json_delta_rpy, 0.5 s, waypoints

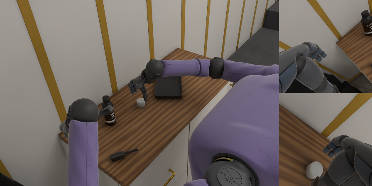R 639 -53 66, 0 0 -100, 98 -18 0, 68, tips 17 -1 105, 26 82 107, 7 82 107. L 503 362 223, 0 0 -100, -100 0 0, 83, tips 17 11 104, 26 -92 107, 7 -92 107. Camera -34 627 822, 55 -56 -62, -75 -65 -8

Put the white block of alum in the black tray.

{"right": {"position": {"x": -0.5, "y": -1.1, "z": -0.4}, "rotation": {"roll": -0.1, "pitch": 0.1, "yaw": -0.5}, "grip": 0.80, "thumb": {"thumb_x": 0.1, "thumb_y": 3.0, "thumb_z": 0.0}, "index": {"index_x": 0.0, "index_y": -2.4, "index_z": 0.0}, "middle": {"middle_x": 0.0, "middle_y": -2.4, "middle_z": 0.0}}, "left": {"position": {"x": -0.5, "y": -1.1, "z": 1.8}, "rotation": {"roll": 0.0, "pitch": -0.1, "yaw": 0.0}}}
